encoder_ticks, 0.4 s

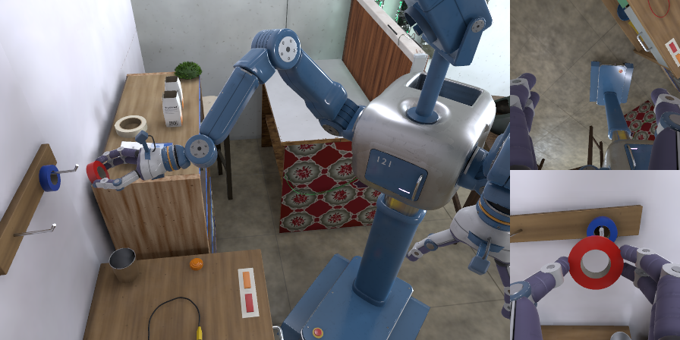R joints 150 22 93 44 48 42, 727 -502 1328, 74 -66 -14, -67 -74 -3, 53, tips 0 -35 145, 12 35 146, -12 35 146. L joints 161 0 68 0 -93 90, 547 226 1380, 0 0 -100, 0 -100 0, 126, tips 0 75 145, 12 -74 147, -12 -74 147. Torso joints 817. Camera 1018 183 1901, -59 -47 -65, -62 78 0
3751,2293,3110,2552,2590,2527,53,0,-35,145,12,35,146,-12,35,146,3882,2048,2817,2048,993,3072,126,0,75,145,12,-74,147,-12,-74,147,817

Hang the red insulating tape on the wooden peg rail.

3742,2283,3060,2576,2611,2482,38,0,-22,142,12,24,144,-12,23,144,3883,2049,2817,2047,993,3072,126,0,75,145,12,-74,147,-12,-74,147,817
